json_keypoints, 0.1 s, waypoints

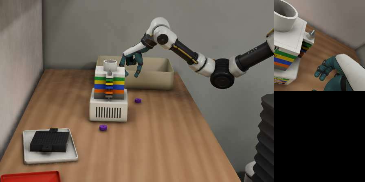R 548 -493 133, 1 0 -100, 86 -50 1, 27, tips 15 26 124, 23 68 125, 6 68 125, -10 41 64, -22 39 58. Base. Camera 948 1258 623, -23 -93 -30, -97 22 5
{"arm": {"points": [547.2, -493.0, 252.7, 527.6, -481.1, 132.6, 568.3, -504.9, 132.9], "thumb": [14.6, 25.9, 124.2], "index": [23.5, 67.9, 125.1], "middle": [6.0, 68.2, 125.5], "ring": [-10.2, 40.7, 63.5], "little": [-21.6, 39.3, 57.9]}, "base": [0.0, 0.0, 0.000]}

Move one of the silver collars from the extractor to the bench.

{"arm": {"points": [582.2, -478.1, 324.4, 562.7, -466.5, 204.3, 602.6, -490.2, 204.5], "thumb": [14.6, 25.8, 124.1], "index": [23.5, 68.0, 125.1], "middle": [6.0, 67.3, 125.3], "ring": [-10.3, 40.3, 65.0], "little": [-21.5, 39.1, 59.5]}, "base": [-0.7, -0.3, 0.000]}
